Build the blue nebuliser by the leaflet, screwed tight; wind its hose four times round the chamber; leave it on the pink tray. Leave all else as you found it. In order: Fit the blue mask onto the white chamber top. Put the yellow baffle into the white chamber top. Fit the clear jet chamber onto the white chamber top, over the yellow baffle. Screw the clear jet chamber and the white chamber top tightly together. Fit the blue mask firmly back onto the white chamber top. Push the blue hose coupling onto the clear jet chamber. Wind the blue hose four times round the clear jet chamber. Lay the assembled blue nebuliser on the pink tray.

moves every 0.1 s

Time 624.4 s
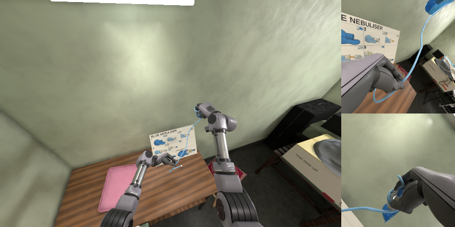C540 R546616389491574567455437563026t515525625i522565625m505568626r488543556l472540551e551615265 L508692341587538468477473406000t514463626i521447626m505449627r488457556l472460551e454639257 E506540

R470477497514494528500 L500496496493494489500
R473475494512494529500 L501494498494495489500
R475474490509493529500 L504493498496496490500
R477473488507492529500 L505492498497496490500
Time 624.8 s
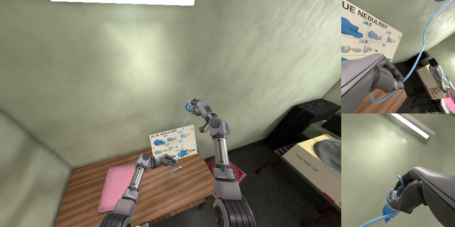C540 R534605387460551576480414548026t515525625i522565625m505568626r488543556l472540551e550620262 L509689340593522472479469407000t514463626i521447626m505449627r488457556l472460551e452641255 E506540

R481473487505491526500 L506492498498497491500
R485476486504490523500 L506493498498498492500
R488480487502491519500 L505493499499498494500
R491485488501492515500 L504495499500499496500
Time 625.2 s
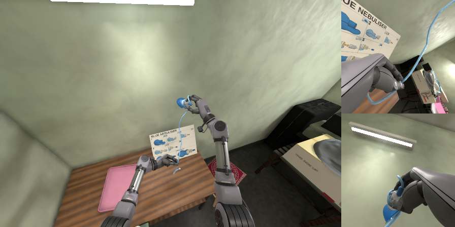C540 R526594381437530572504409542026t515525625i522565625m505568626r488543556l472540551e551624260 L511685339596510475479469407000t514463626i521447626m505449627r488457556l472460551e452643253 E506540

R494492492501495509500 L503497499
L501499500500500499500
R500499500
hold
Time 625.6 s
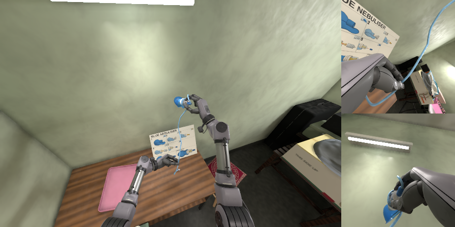C540 R524592379432525569510410542026t515525625i522565625m505568626r488543556l472540551e551625259 L512685339597508475479469407000t514463626i521447626m505449627r488457556l472460551e452643253 E506540

hold
hold
hold
hold
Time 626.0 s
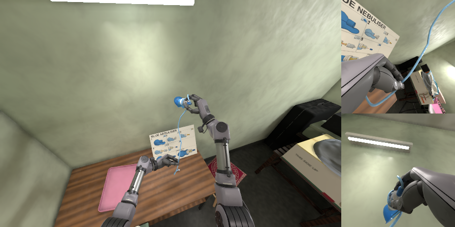C540 R524592379432525569509410542026t515525625i522565625m505568626r488543556l472540551e551624259 L512685339597508475479469407000t514463626i521447626m505449627r488457556l472460551e452643253 E506540

hold
hold
hold
hold
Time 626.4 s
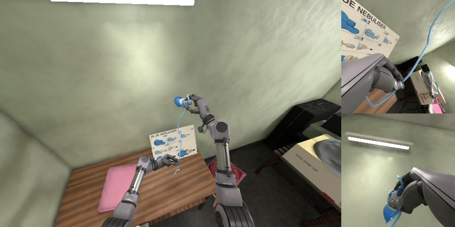C540 R524592379432525569509410542026t515525625i522565625m505568626r488543556l472540551e551624259 L512685339597508475479469407000t514463626i521447626m505449627r488457556l472460551e452643253 E506540

hold
R499500498500498501500 L501501499501500500500
R491501485500492503500 L508506492503499500500
R483502470501485505500 L516513484504498500500
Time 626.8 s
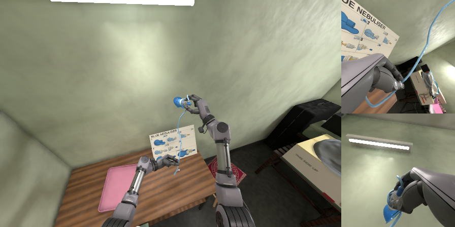C540 R523592377429523566509410542026t515525625i522565625m505568626r488543556l472540551e551626259 L513685338597509476479471407000t514463626i521447626m505449627r488457556l472460551e452644251 E506540

R478504455501478508500 L522518480506497499500
R477502447501474510500 L522518485508497499500
R480499441501471512500 L517515494508497500500
R484497438500470513500 L511512500508498500500
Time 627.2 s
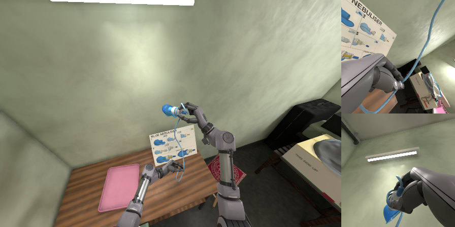C540 R513592356409512539507410543026t515525625i522565625m505568626r488543556l472540551e553634251 L521692332598510481483480403000t515463626i521447626m505449627r488457556l472460551e457646247 E506540

R492496437499469513500 L502507506509498501500
R498493437498469514500 L494502511510499501500
R506492437497469514500 L485496512510500502500
R512491439495469513500 L478490513510500502500
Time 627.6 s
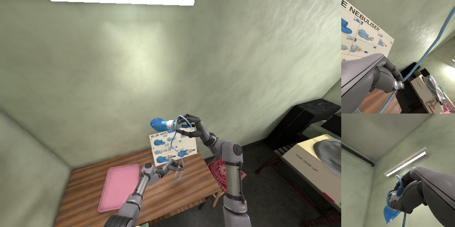C540 R512589329400494499504413548026t515525625i522565625m505568626r488543556l472540551e558642243 L519693336598514484484494401000t515463626i521447626m505449627r488457556l472460551e455641254 E506540

R519492440493469512500 L472486509510501503500
R524494442490470510500 L471482507510501504500
R527500445487472504500 L476484504510502506500
R528506449483473498500 L485489502510503507500
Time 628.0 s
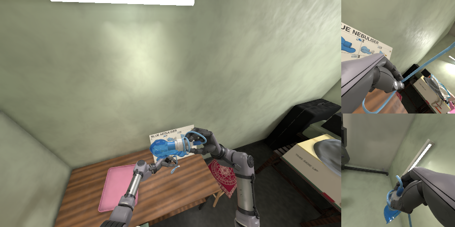C540 R521586303410480462493420560026t515525625i522565625m505568626r488543556l472540551e567647234 L508688339596522485483507402000t515463626i521447626m505449627r488457556l472460551e449645250 E506540

R526513455481476492500 L494495502509505508500
R524518457481478486500 L499499503509505509500
R522521459482481481500 L503501503509506509500
R521522462483484478500 L504503502509506510500
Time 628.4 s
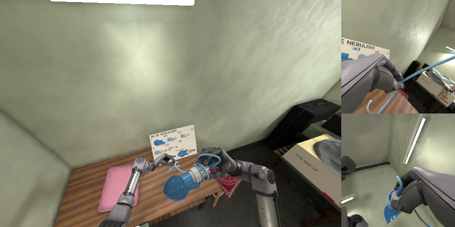C540 R531593285421481442461442571026t515525625i522565625m505568626r488543556l472540551e583649222 L507687340592536482475517405000t515463626i521447626m505449627r488457556l472460551e449644252 E506540

R519524464483487475500 L503503502510506511500
R518526466485489473500 L503505501510506511500
R518527470487492472500 L502506501510506511500
R518528472487494471500 L502508500509507512500
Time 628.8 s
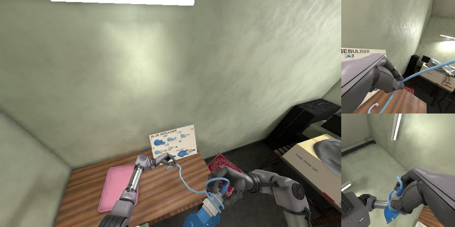C540 R539604271426496432435478573026t515525625i522565625m505568626r488543556l472540551e601644210 L508690341583552481463525410000t515463626i521447626m505449627r488457556l472460551e450642255 E506540

R519531474488496471500 L503514496508507512500
R520535474489497470500 L502518493507507513500
R522537476491498469500 L501523489506507513500
R525541476492498468500 L499528485505508514500
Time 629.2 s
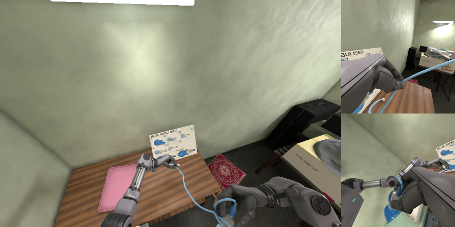C540 R547619260431514429431519570026t514525625i522565625m505568626r488543556l472540551e615635201 L508697338570568479450526417000t515463626i521447626m505449627r488457556l472460551e453641255 E506540

R530545476494499468500 L498533480504509514500
R533548477497499469500 L496533479503509514500
R537547482501498469500 L495529480502509512500
R541546488506497470500 L494523483502509511500
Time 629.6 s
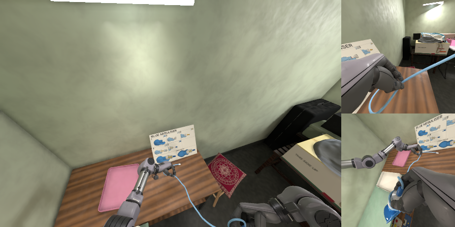C540 R561639251444539427446550568026t514525625i522565625m505568626r488543556l472540551e623627192 L506711330554581475436519426000t515463626i521447626m505449627r488457556l472460551e456641254 E506540

R546540498511496471500 L496515489502508510500
R546533505513495473500 L499508495502507508500
R530519507510497482500 L500503499502505504500
R511508504 L499500501501502502500
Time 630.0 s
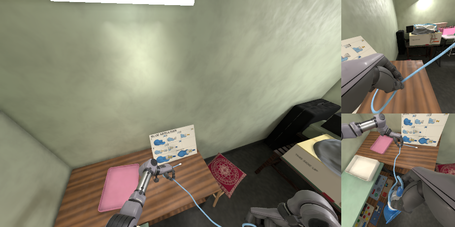C540 R579653251465565432462557573026t514525625i522565625m505568626r488543556l472540551e624624188 L504715327542586473427514433000t515463626i521447626m505449627r488457556l472460551e458640255 E506540

R501501501
L500500500
hold
R500500500500499500500
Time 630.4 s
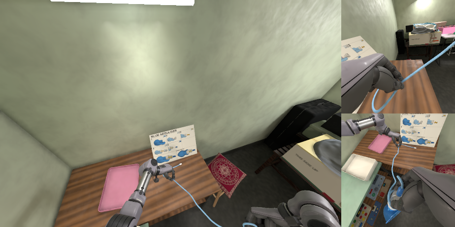C540 R579654252466566433463556574026t514525625i522565625m505568626r488543556l472540551e624624188 L504715326542587473427514433000t515463626i521447626m505449627r488457556l472460551e458641254 E506540

hold
R513503508506498493500 L501498501501502501500
R531507520514496484500 L502496502501504502500
R541504530521494479500 L503492503501505502500
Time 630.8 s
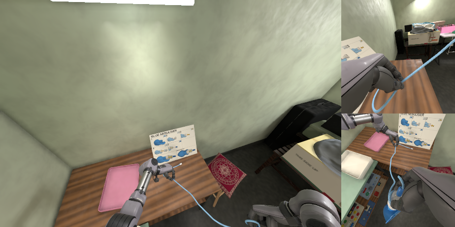C540 R585655255475575438466553578026t514525625i522565625m505568626r488543556l472540551e624625189 L504715327540588472425513435000t515463626i521447626m505449626r488457556l472460551e458640255 E506540

R541497536523493479500 L502489502501504502500
R535487540524493480500 L503487501500503501500
R531477545526493480500 L505485502499502500500
R525467547527493481500 L507483506498502499500
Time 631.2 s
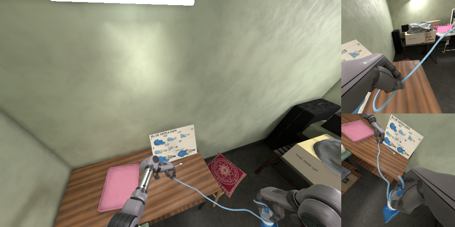C540 R601652273504594466470533590026t514525625i522565625m505568626r488543556l472540551e621628193 L506710327537588471422512439000t515463626i521447626m505450626r488457556l472460551e459639255 E506540

R521461546526493482500 L510484506498501498500
R515455545526493483500 L511484507498500497500
R509450545527494484500 L512484508497498497500
R503448542527495487500 L510484509497497496500
